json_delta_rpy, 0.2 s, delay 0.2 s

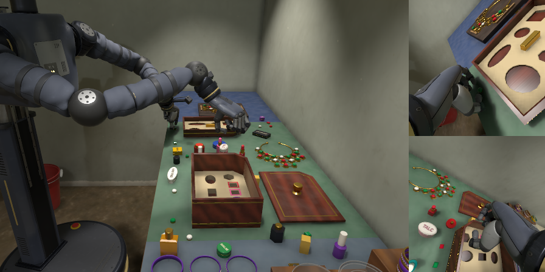R 710 12 934, 5 1 -100, 100 0 5, 16, tips 17 25 106, 17 68 108, 6 44 74, -10 40 66, -21 39 60. L 402 373 793, -1 5 -100, 7 -100 -5, 16, tips 17 -25 107, 17 -68 108, 6 -43 74, -10 -41 66, -21 -39 60. Base. Camera 803 -834 1290, -19 90 -39, 98 22 2

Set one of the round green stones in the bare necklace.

{"left": {"position": {"x": -0.3, "y": 0.1, "z": 0.0}}}
